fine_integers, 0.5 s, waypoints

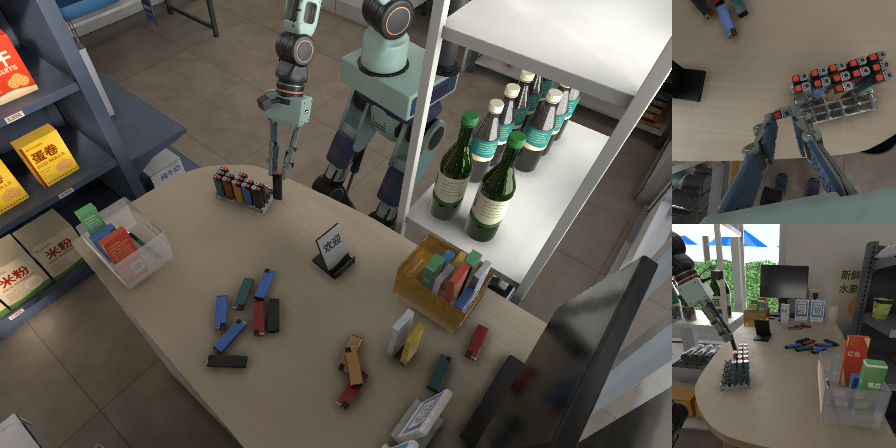R 486 93 103, 41 19 -89, 44 -90 1, 22. Base. Camera 923 775 866, -43 -47 -77, -74 67 0
48616,9344,10332,-28876,-6641,-6947,2232,0,0,0

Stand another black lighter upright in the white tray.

49860,7120,10179,-28888,-6620,-6957,1359,3,0,0
